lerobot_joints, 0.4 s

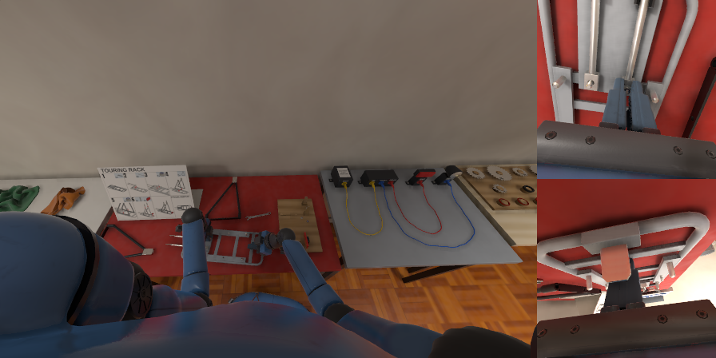R joints -34 3 74 44 -61 -77, 365 141 24, -6 70 -71, -100 -8 0, 0. L joints 27 -5 97 0 -92 -112, 369 360 34, 0 0 -100, 100 8 0, 9. Torso joints 742. Base. Camera 102 12 902, 61 10 -78, 17 -99 0
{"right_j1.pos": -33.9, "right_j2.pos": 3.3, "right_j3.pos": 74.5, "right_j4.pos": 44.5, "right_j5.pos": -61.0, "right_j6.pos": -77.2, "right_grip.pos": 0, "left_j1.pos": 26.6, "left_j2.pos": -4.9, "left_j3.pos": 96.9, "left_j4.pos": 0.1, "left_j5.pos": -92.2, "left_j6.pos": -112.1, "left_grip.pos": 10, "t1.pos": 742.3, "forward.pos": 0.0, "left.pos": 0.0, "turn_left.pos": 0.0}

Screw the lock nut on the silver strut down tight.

{"right_j1.pos": -34.2, "right_j2.pos": 3.7, "right_j3.pos": 73.0, "right_j4.pos": 44.2, "right_j5.pos": -60.2, "right_j6.pos": -77.4, "right_grip.pos": 0, "left_j1.pos": 26.5, "left_j2.pos": -4.7, "left_j3.pos": 96.8, "left_j4.pos": 0.0, "left_j5.pos": -92.2, "left_j6.pos": -113.0, "left_grip.pos": 26, "t1.pos": 741.8, "forward.pos": 0.1, "left.pos": -0.2, "turn_left.pos": 0.0}
